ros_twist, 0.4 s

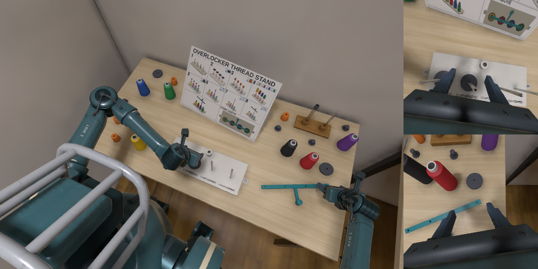R 519 -526 86, 47 15 -87, 31 -95 1, 71. L 402 12 109, 50 1 -86, 1 -100 0, 67. Base. Camera 140 -215 963, 37 24 -90, 47 -88 -5

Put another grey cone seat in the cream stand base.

right_twist: {linear: {x: -0.082, y: 0.017, z: -0.063}, angular: {x: 0.01, y: 0.01, z: 0.70}}
right_gripper: {position: 0.071}
left_twist: {linear: {x: 0.051, y: 0.150, z: 0.147}, angular: {x: 0.00, y: 0.02, z: 0.00}}
left_gripper: {position: 0.067}
cmd_vel: {linear: {x: 0.000, y: 0.000}, angular: {z: 0.000}}
